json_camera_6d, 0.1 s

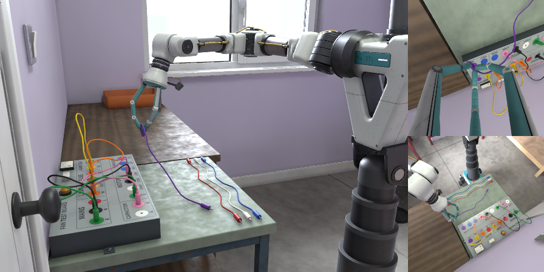R -209 -29 1205, -29 96 0, -42 -13 -90, 10, tips 0 -20 200, 7 0 196, -7 0 196. Base. Camera 474, -1 -96 -29
{"arm": {"position": [-0.209, -0.029, 1.205], "rotation": [0.861, 0.255, -0.441, -0.421, -0.130, -0.898], "gripper": 0.010, "thumb": [0.000, -0.020, 0.200], "index": [0.007, 0.000, 0.196], "middle": [-0.007, 0.000, 0.196]}, "base": [0.000, 0.000, 0.000]}

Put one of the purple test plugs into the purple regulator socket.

{"arm": {"position": [-0.240, -0.036, 1.193], "rotation": [0.799, 0.211, -0.563, -0.482, -0.334, -0.810], "gripper": 0.012, "thumb": [0.000, -0.020, 0.200], "index": [-0.008, -0.002, 0.190], "middle": [0.008, -0.002, 0.190]}, "base": [0.000, 0.000, 0.000]}
